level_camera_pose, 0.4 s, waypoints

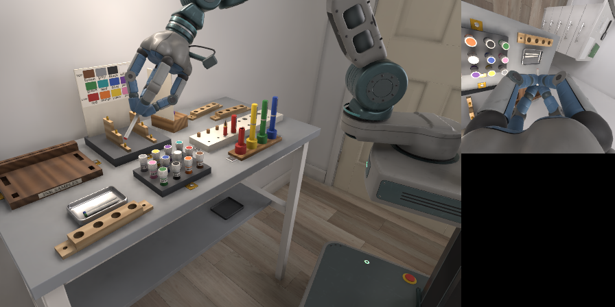R -171 212 573, -42 78 -47, -83 -53 -13, 0, tips 0 -10 157, 9 0 157, 0 9 158, -11 0 157. Base. Camera 408, 2 48 88, 100 -4 0
R457553393458578453417447487000t500500500i500500500m500500500r500500500 B500500500

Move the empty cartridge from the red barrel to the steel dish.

R439573379450568447415448512000t499517490i478500485m498472480r527500481
